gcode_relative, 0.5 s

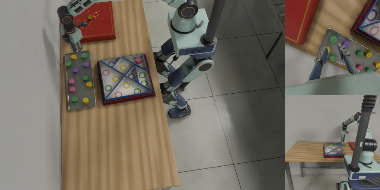R 646 52 79, -1 1 -100, -69 72 1, 41. Base. Camera 420 1099 1378, -6 -48 -88, -99 15 -1

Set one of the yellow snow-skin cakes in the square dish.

G91 G1 X30.8 Y-7.9 Z-7.0 A-0.1 B-0.4 C-0.3 S40.9
